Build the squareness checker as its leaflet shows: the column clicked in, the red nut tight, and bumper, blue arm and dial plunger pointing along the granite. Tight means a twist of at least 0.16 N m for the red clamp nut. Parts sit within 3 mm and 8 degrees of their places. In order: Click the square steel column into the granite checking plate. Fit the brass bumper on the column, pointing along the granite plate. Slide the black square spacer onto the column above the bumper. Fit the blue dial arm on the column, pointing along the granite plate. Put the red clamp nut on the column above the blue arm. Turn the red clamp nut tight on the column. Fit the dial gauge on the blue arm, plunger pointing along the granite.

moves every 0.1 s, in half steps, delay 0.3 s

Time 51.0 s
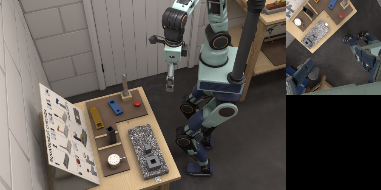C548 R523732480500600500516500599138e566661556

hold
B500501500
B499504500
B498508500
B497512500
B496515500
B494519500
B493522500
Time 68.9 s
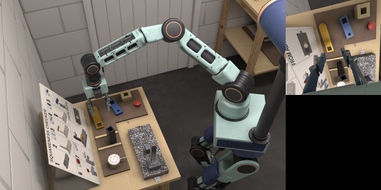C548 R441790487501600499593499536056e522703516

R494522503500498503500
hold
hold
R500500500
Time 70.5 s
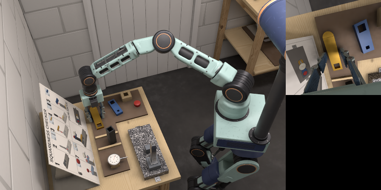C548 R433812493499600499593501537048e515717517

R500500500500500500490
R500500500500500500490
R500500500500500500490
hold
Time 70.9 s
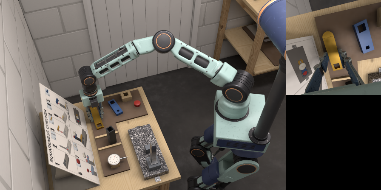C548 R433812493499600499593501537035e515717517

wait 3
R500476500
R500448500
R506422494
R516412487
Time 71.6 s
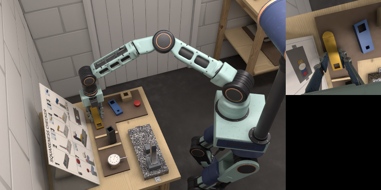C548 R434812493500600499593501537035e515716517

R528408475e530446499
R543412463500502500500
R555422454
R561430448500502500500
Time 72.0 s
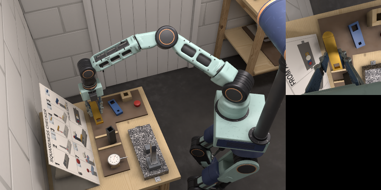C548 R436796491499600499593501536035e520706516

R565436444
R570442442500502497500e544448488
R571448441500504497500e543452486
R570452440e544452482
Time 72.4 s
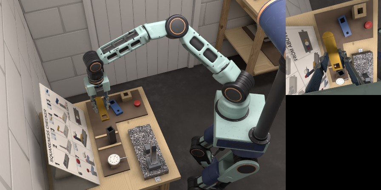C548 R448780481498600499594502535035e530691514

R572454437500502500500e545452478
R574458435e547456476
R575462434499502499500
R575464437
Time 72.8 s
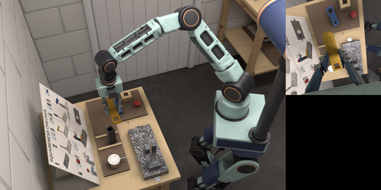C548 R463769468499600500594501534035e541681510

R578468434499502499500
R577472433501502499500e543470469
R572478437501502499500e537476472
R568484441e537478472
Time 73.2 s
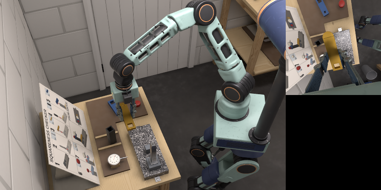C548 R480761453499600499595501532035e552671503

R554496455e527484479
R533504470
R514504486
hold
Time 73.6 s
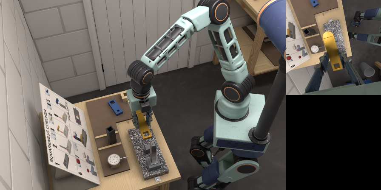C548 R496758440499600500595501531035e560666497

hold
R500498500
R500500500
R500508500500502500500
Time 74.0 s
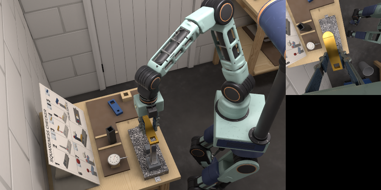C548 R499759437500600500595500531035e560666496

R500516500
R500522500
R500524500
R501526501
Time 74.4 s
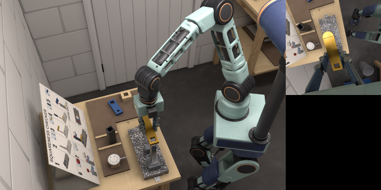C548 R499760437500600500595500530035e559666496

R500526500
R500530500
R500536500e477512506
R500546500
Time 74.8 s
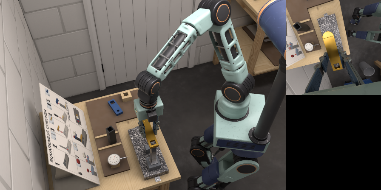C548 R499767437500600500595500530035e557667497

R500558500
R500564500
R500566500
R500562500e462522498
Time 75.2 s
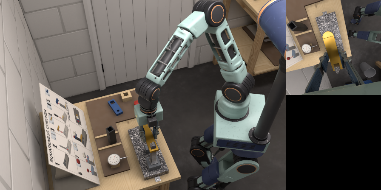C548 R499776437500600500595500530035e551670497

R500556500e463522500
R500544500
R500528500
R500516500
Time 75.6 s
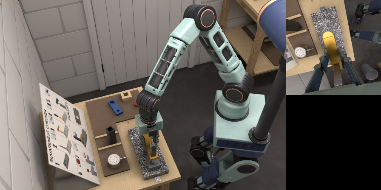C548 R499791437500600500595500530035e543675497

R499512501
hold
hold
R500498500
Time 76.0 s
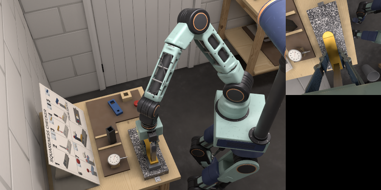C548 R499798437500600499595500530035e540677496

hold
hold
hold
hold
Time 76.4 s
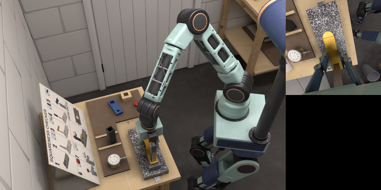C548 R499798437500600499595500530035e540677496

hold
hold
hold
R500498500500500500517
R500500500
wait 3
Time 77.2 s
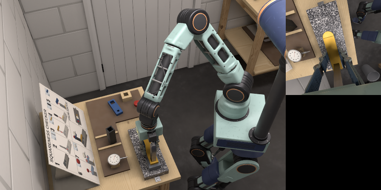C548 R499798437500600499595500530041e540677496

hold
R499476501
R491452506500498500500
R465444518500492500500
R436450532501486499497e491512528
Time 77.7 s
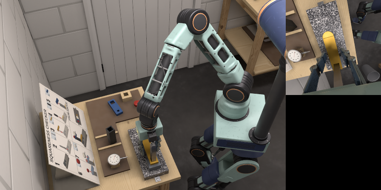C548 R499796437500600499595500531052e541676496

R413462543501482499500e474526534
R408474549500480500500e464534532
R404482550500478500500e459540529
R404486550500476500500e457544522
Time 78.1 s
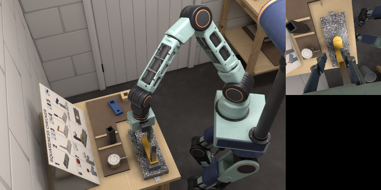C548 R489786442500600500593500538049e543676500

R405494549500478500500e456546518
R413500543501484501500e458544511
R432510534501488501500
R460516520500492503500
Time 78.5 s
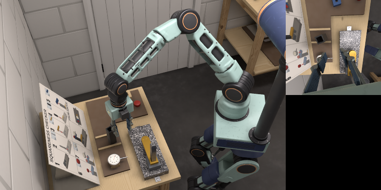C548 R465782454501600499584500554049e532687507

R482510510
hold
hold
hold
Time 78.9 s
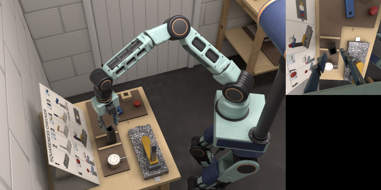C548 R455784460500600499580501560049e526693508

R501522499500500500497
R500544497500500500493
R500550497
R500540500
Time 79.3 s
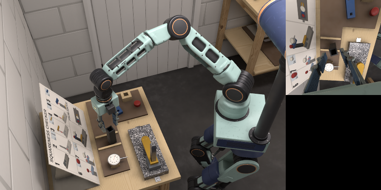C548 R455784460499600499580501560049e526693508

R500524500
hold
hold
R500500500500500500460
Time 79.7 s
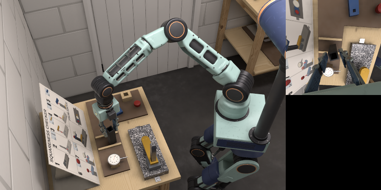C548 R455794459500600499580501560042e524696508

R500500500500500500460
R500500500500500500460
R500500500500500500463
hold
hold
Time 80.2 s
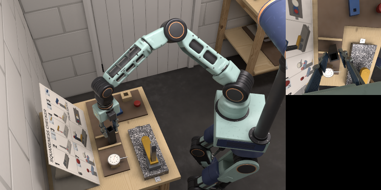C548 R455794459500600499580501560031e524696508

hold
hold
R500474500e506496503
R501448499500498500500e514486503
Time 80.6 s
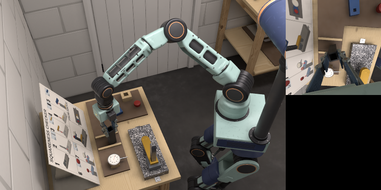C548 R455794459500600499580501560029e524696508

R507424496500490500500e521474499
R516416490500480500500e524470496
R528410480500468500500e530466496
R541414471501460499500e530466496
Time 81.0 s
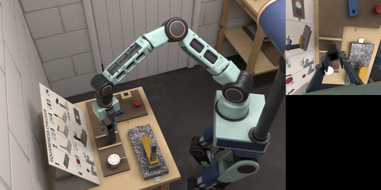C548 R455789459500600499580501560029e525695508

R551416464501454499500e531466495
R558422459501450499500e531470495
R562426455501446499500
R565432452501444499500
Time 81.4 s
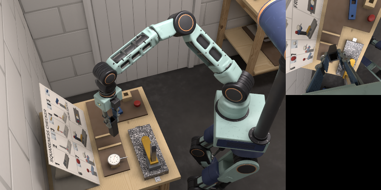C548 R462768454499600499561501579029e533685507

R568438449500442497500
R571442449500444497500e520484497
R574444447499446499500e517486497
R574452447499452499500e516488490
